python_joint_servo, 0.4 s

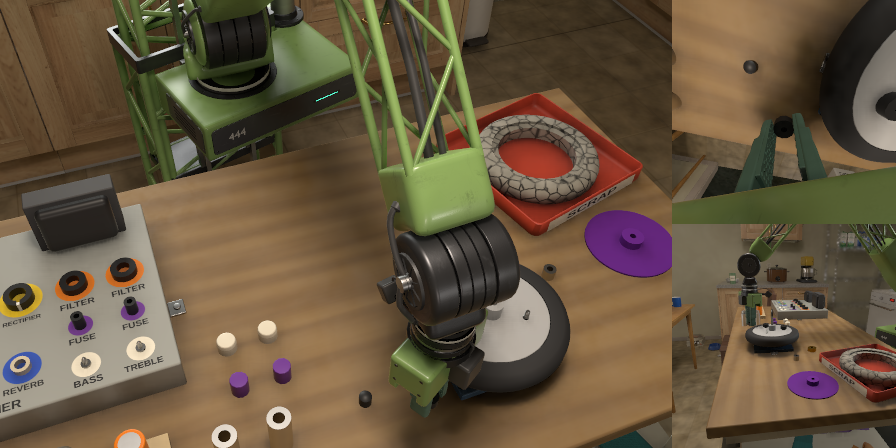R joints 13 38 99 0 42 -28, 848 -186 47, 0 0 -100, -25 97 0, 22. Torso joints 567. Base. Camera 1107 -507 769, -55 40 -73, 58 81 0
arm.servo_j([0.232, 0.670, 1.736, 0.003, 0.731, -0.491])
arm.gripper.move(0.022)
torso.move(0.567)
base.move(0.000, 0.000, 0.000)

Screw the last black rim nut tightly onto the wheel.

arm.servo_j([0.184, 0.610, 1.723, 0.000, 0.806, -1.042])
arm.gripper.move(0.000)
